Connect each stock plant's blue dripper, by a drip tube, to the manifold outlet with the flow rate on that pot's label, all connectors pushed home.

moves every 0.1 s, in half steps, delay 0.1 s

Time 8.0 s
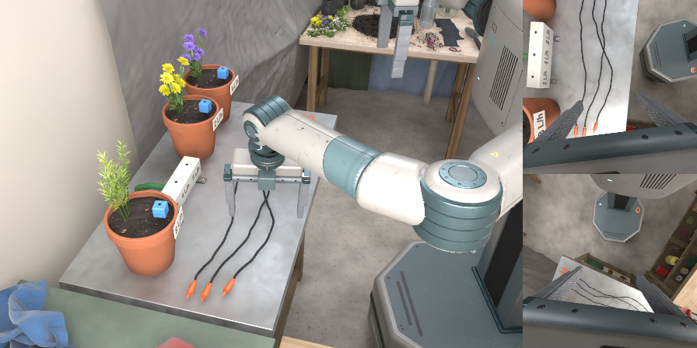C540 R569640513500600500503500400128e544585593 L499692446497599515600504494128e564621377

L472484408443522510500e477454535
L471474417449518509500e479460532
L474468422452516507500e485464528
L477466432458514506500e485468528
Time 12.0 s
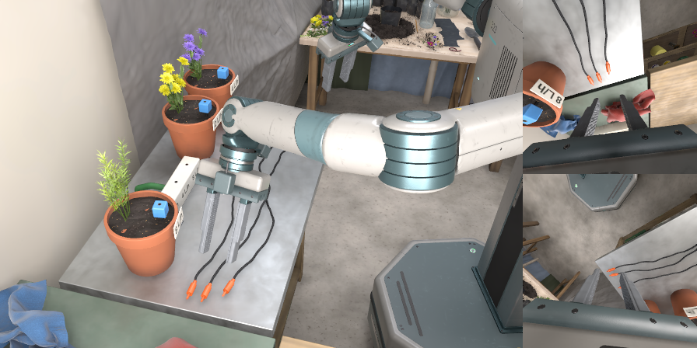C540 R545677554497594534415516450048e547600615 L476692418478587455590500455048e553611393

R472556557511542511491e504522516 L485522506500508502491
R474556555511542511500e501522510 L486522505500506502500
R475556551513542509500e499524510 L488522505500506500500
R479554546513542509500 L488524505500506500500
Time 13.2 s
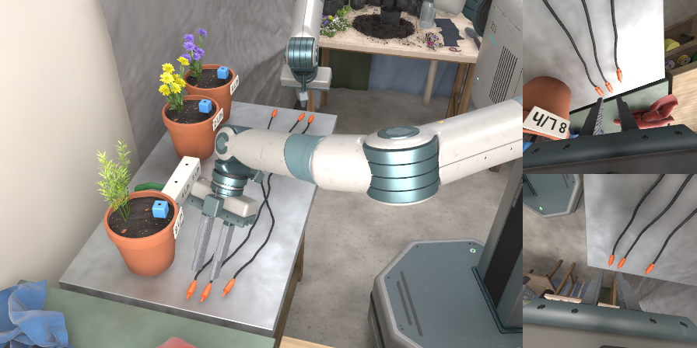C540 R534707578517585550404503527030e546618619 L469708420473587458584500446030e550620397

R502510500502508504500 L500508502500502500500
R502500500500502502500 L502498502
hold
L502498500
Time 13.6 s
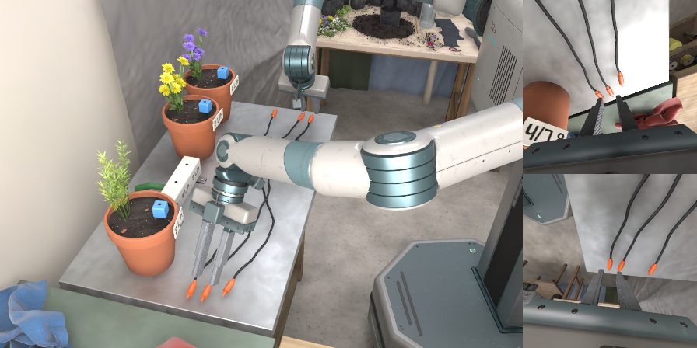C540 R534711578519584551406500535030e545620617 L469711421472587458583500445030e549622397

hold
hold
L502498500
R504496500 L502498498
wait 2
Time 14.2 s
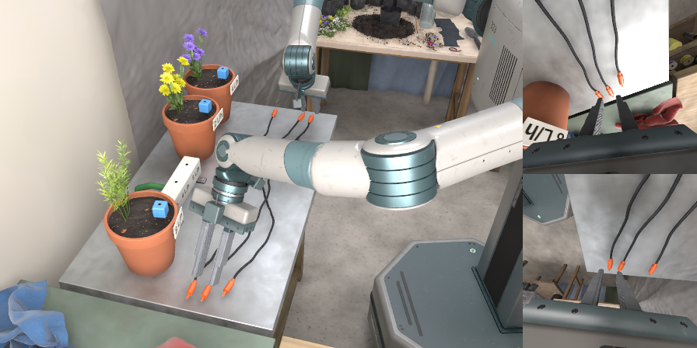C540 R534711578519584551406500535030e545620618 L469711420472587458583500445030e549622397

hold
R504516500500498500491 L504516500500500500491
R506534497 L504532500
R506542497 L504540500e493524511
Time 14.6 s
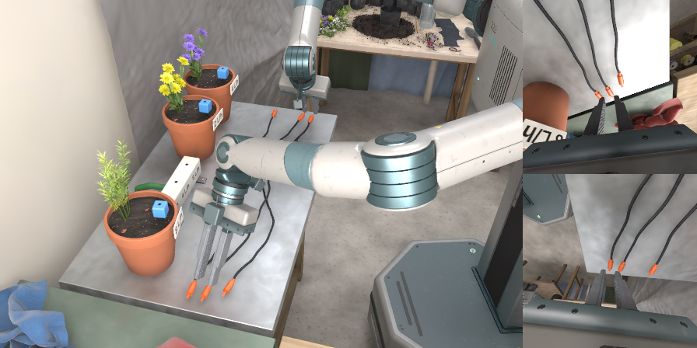C540 R534712578519584551406500534021e545620617 L469713420472587458583500445021e549623397

R504536498 L502536500e492518515
R502526500 L502524500e493514513
R504516500 L502516500
R502506500
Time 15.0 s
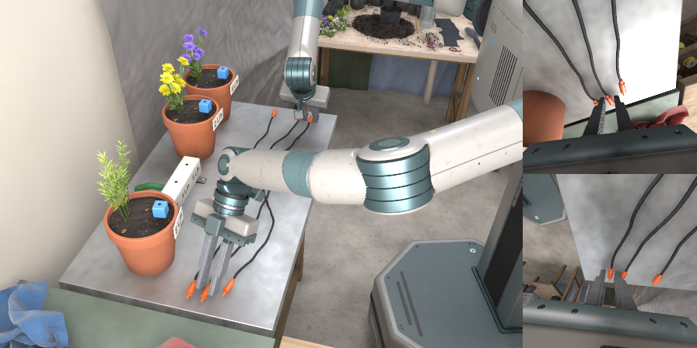C540 R535719577519584551406500534021e544625616 L469719420473587458583500445021e549626399

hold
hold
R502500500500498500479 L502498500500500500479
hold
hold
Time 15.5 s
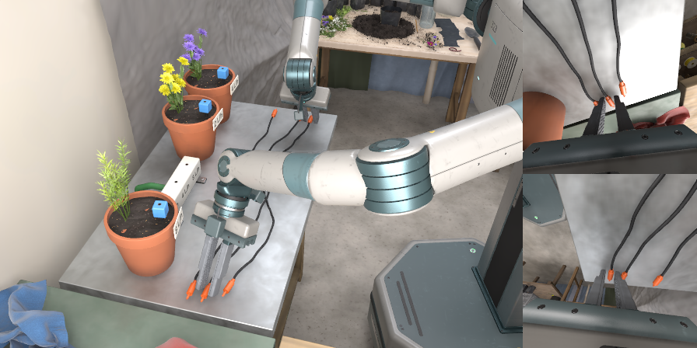C540 R535719577518584551406500534019e544625616 L469720420472587458583500445021e549626399

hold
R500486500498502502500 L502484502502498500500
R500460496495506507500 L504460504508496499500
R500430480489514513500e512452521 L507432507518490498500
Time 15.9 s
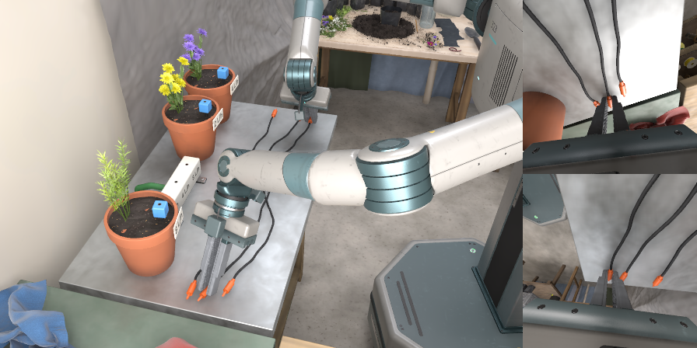C540 R535719577518584551406500534011e544625616 L469719420473587459583500445011e549626399

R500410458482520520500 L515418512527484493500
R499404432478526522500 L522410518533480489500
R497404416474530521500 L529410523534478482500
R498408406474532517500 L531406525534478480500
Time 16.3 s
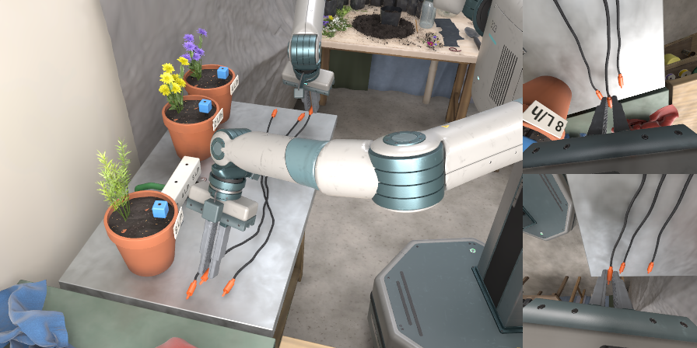C540 R534705570513590541410493544013e547616620 L471706422479593470588504453011e552620394

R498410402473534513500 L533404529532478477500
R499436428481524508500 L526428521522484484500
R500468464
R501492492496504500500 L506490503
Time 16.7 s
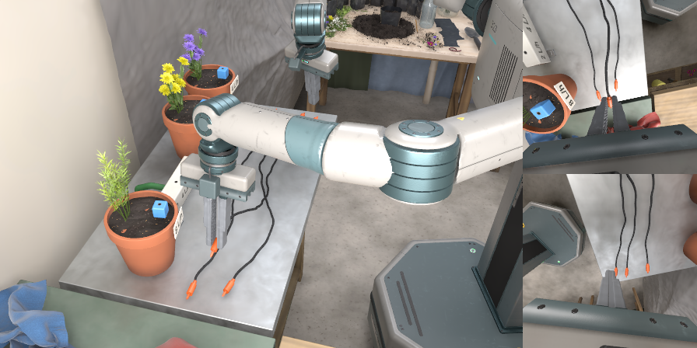C540 R533689554511596524421494561000e547608618 L476690427494599487594501465011e553613392

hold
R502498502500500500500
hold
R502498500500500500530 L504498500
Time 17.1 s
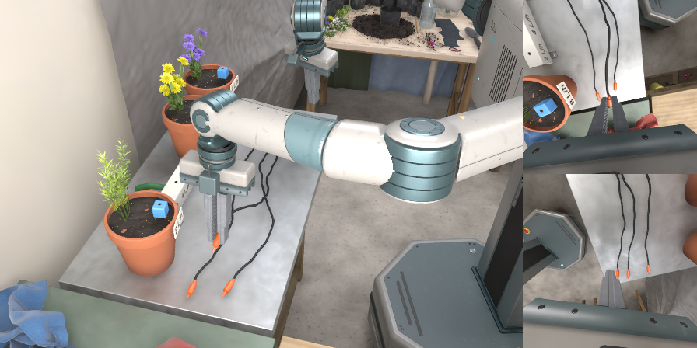C540 R533688553511597522423495563000e547608619 L477689427495599488594501466011e553613392

R503510514504498498500
R506526534507496493500
R510540553511494489500
R511548565515492486500
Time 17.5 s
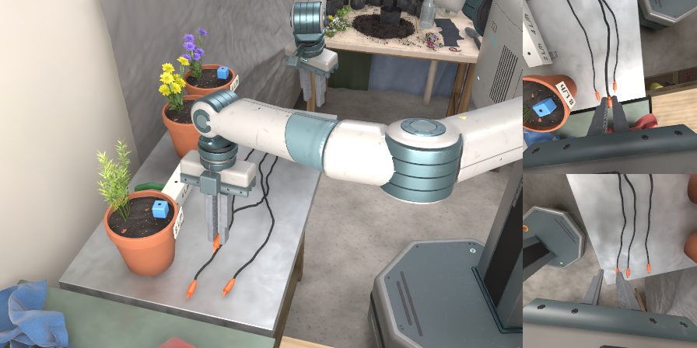C540 R534690555512596524422494562030e547609619 L477689427495599488594501466011e554613391

R513552567516490484500
R513552565516490484500
R510552557516490484500
R509550551518490484500
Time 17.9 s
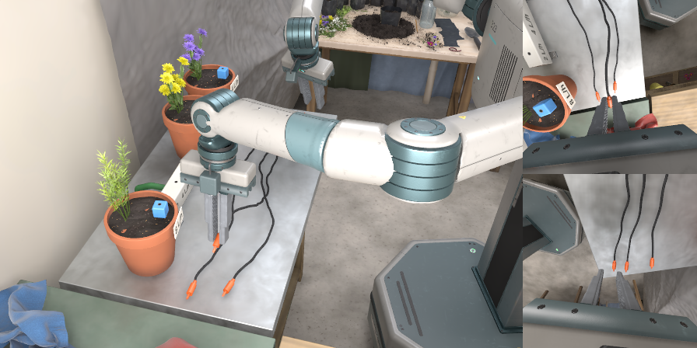C540 R535700567520592534418497557030e548615621 L477689427495599488594501466011e554613391

R508548537517490486500
R506544523515492488500
R503532510511494491500e483518470
R502516504
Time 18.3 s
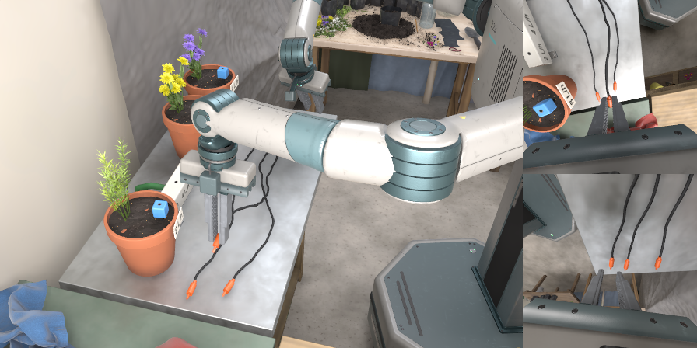C540 R537709574526586545415499552030e546621619 L477689427495599488594501466011e554613391

hold
hold
R502500500
R502516500498498502500
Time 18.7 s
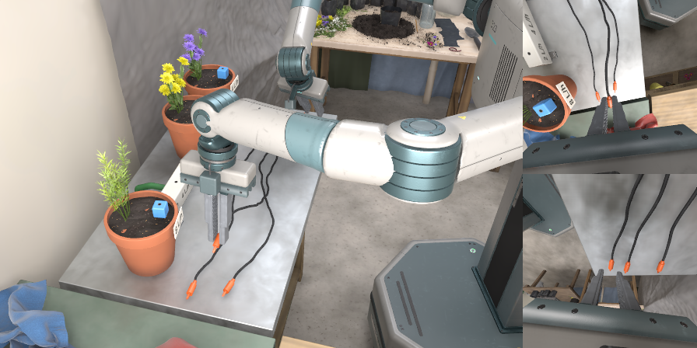C540 R537711575528584547414500551030e544622617 L477689427495599488594501466011e554613391

R502534500
R502542500498498500500
R502538500
R502526500
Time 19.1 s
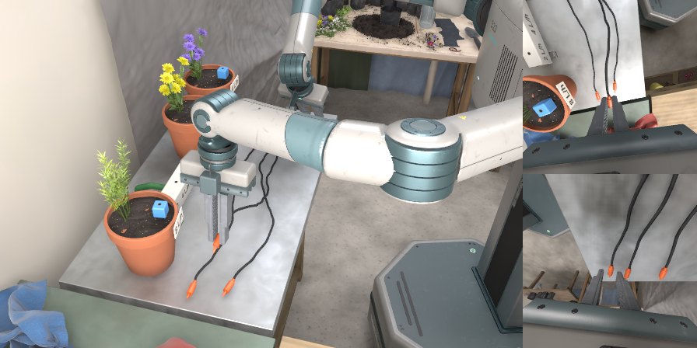C540 R537717574527584547413500550030e544625616 L477689427495599488594501466011e554613391

R502516500
R502508500
hold
R502504500498500500470
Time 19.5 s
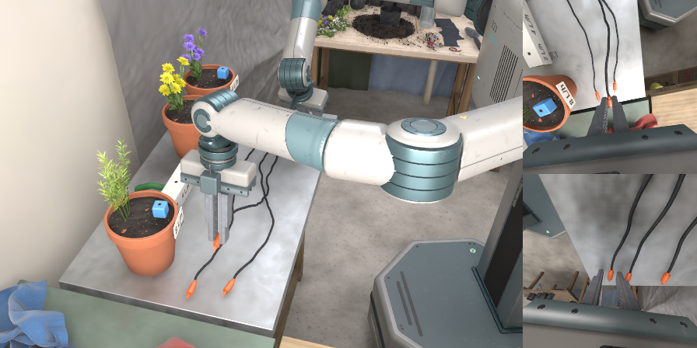C540 R537719574527584547413500550030e544627616 L477689427495599488594501466011e554613391

hold
hold
hold
hold
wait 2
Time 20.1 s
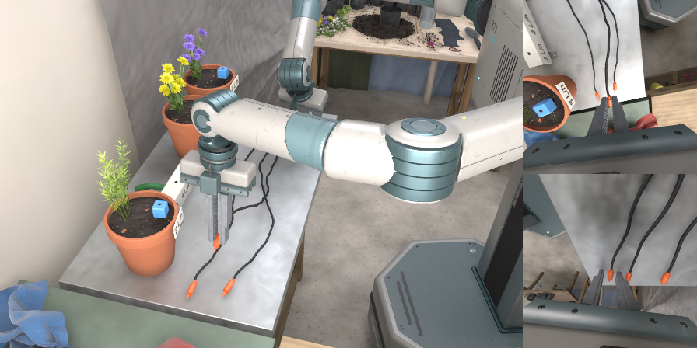C540 R537719574527584547413500550014e544627616 L477689427495599488594501466011e553613392

R502506502
R502500502 L502496502
R502478500497504506500 L504488504506496499500
R501452494493508513500 L506476503512494499500
R498424478488516519500 L510466503518490498500
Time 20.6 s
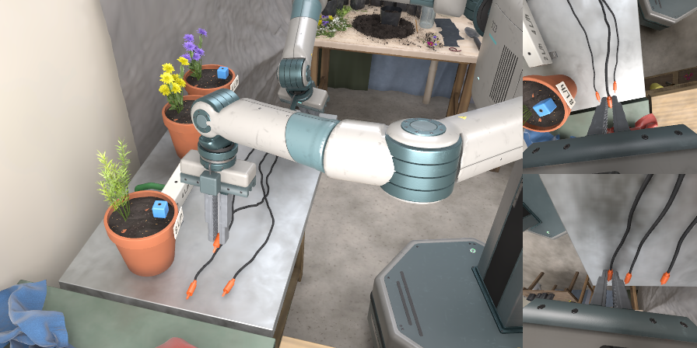C540 R537719574526585546413500550012e544627616 L477689427495599488594501467011e554613391

R496410458482522524500 L513462505522486496500
R491404437476526525500 L515460507525482489500
R490404421474530523500e509446505 L513458507527480485500
R487406411474532519500e504448496 L513458509526478481500
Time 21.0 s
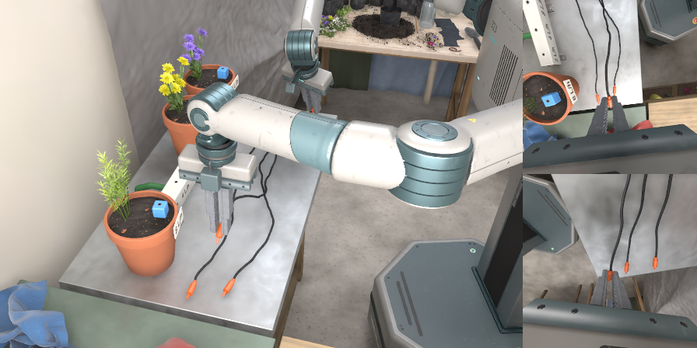C540 R535704567518592534421493561012e548617622 L479682428499600501597502475011e556612388

R484408405474534517500e498454484 L511456509524478479500
R482410401473534515500e496458478 L511454511522476478500
R477412398475536515500 L509454509520476478500
R471416396477538514500 L505456510520474478500
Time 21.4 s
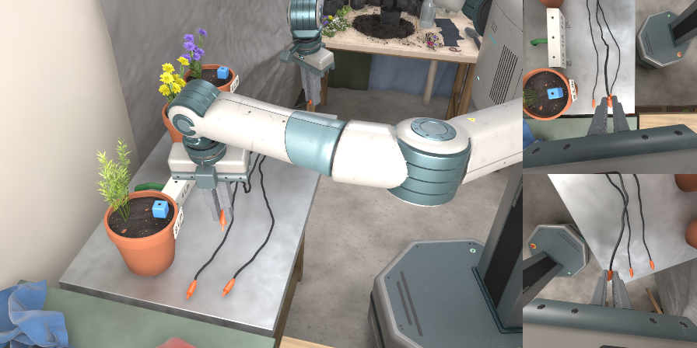C540 R532687550513598515436496577012e548608621 L480674429510598517599492489011e555612390

R465422395480538516500 L503458510520472480500
R455430394482538520500 L497460512520472482500
R443438397486536524500 L491462513518470484500
R430450405489534527500 L486468516519470488500
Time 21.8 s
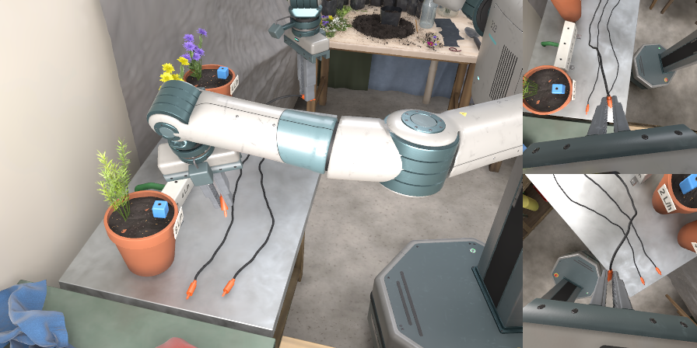C540 R526673531504600501456501590012e546601612 L480667431518593532598479504011e552612394

R421462414491532531500e483468429 L478472516521468492500
R406484427492532535500e483480433 L468478519522468500500
R393502441494530537500 L460484520523470506500
R381522456496526539500 L454490521523472512500
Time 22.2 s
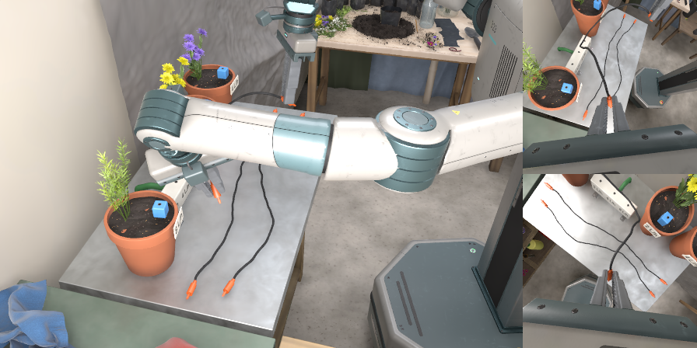C540 R511665514486599496476501597012e542594599 L476662434516586548594472520011e550613397

R374536469498524542500 L448496522524474518500
R373550481499522544500 L444500524524476522500
R376556491499520544500 L444504522525478526500
R379562499499516544500e480552458 L444506522525482528500
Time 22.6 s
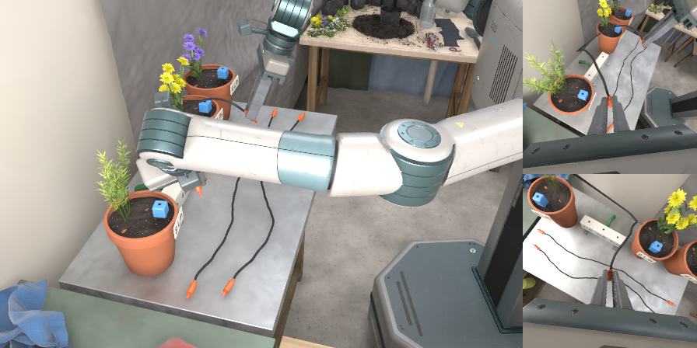C540 R488671507462593499493499600012e539598589 L466661437499579561592476531011e552617394

R382566504501516546500e482556458 L444508520523482530500
R390568505501514546500 L448512522523484530500
R398568509501514546500 L454516517521486530500
R413564511501512546500 L461518514521490530500
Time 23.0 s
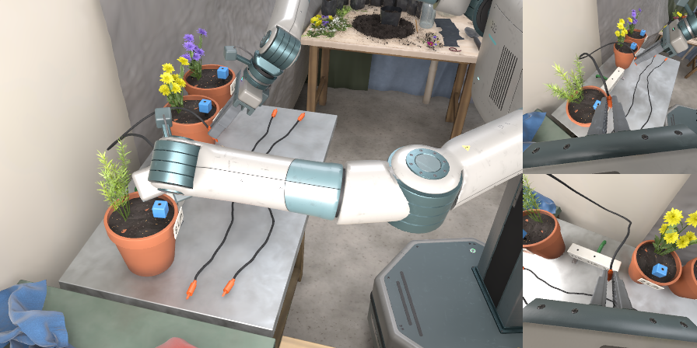C540 R467683506439579504504499600012e535607582 L455663441479567571591487539011e555625388

R429558511501510546500 L469520511519492526500
R455548509502508538500 L481524510514494523500
R479540506501506528500 L491526509512496517500
R495524507502504516500 L498516504
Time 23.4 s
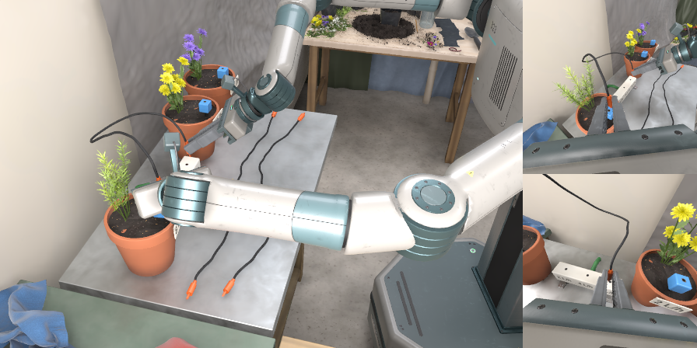C540 R452694507421560509512500599012e533620576 L449668443465554577590497543011e558634384

hold
R502500504500500502500 L502498502500498502500
R502500504
hold
